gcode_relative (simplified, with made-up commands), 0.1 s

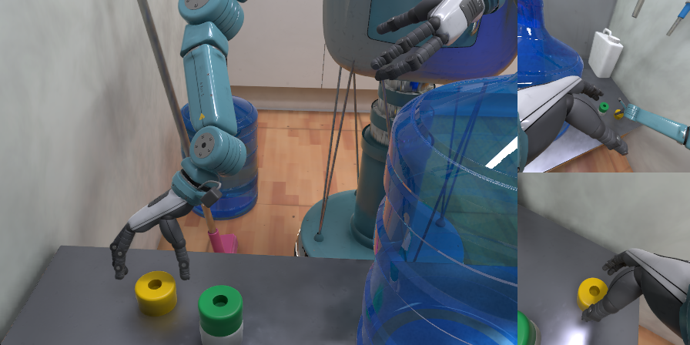R 596 -376 62, 36 8 -93, 21 -98 0, 88, tips 15 -5 124, 21 99 125, 4 98 125. L 406 -66 398, -5 -85 -53, -99 -3 15, 96, tips 15 12 123, 21 -106 124, 4 -106 125. Camera 1106 -68 628, -81 -21 -55, -25 97 0

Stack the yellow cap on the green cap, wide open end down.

T1 G91 G1 X2.0 Y0.2 Z-9.5 A0.0 B0.0 C0.0 S77.3
